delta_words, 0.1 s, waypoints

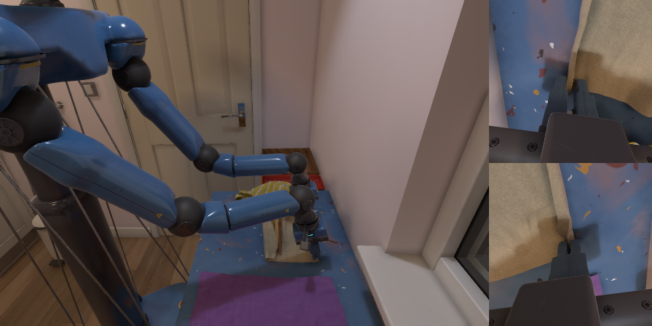R 196 656 570, 26 97 -3, 96 -26 -10, 2. L 215 649 760, 26 97 -2, -96 26 11, 12. Base. Camera 1504, -2 48 87, 100 5 0

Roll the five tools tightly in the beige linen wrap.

R left 1 tipaway 0 open 2 L up 13 tipaway 0 open 17 B500500500
